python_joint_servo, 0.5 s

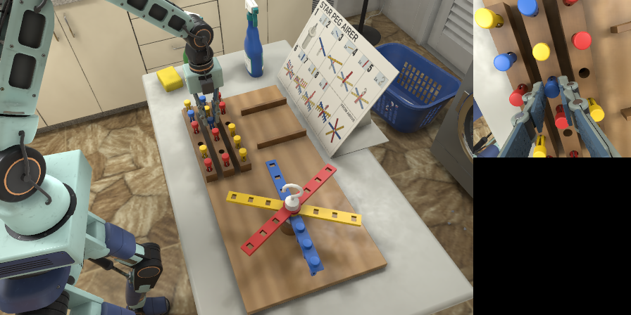R joints -53 39 -21 101 20 44 105, 428 305 93, -1 0 -100, 99 12 -1, 21. Torso joints 398. Base. Camera 419 -509 843, 6 65 -76, 98 -18 -8
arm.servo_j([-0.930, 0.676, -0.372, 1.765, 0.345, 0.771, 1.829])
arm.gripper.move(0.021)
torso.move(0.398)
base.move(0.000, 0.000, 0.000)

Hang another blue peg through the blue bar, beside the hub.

arm.servo_j([-0.940, 0.646, -0.385, 1.763, 0.332, 0.802, 1.839])
arm.gripper.move(0.000)
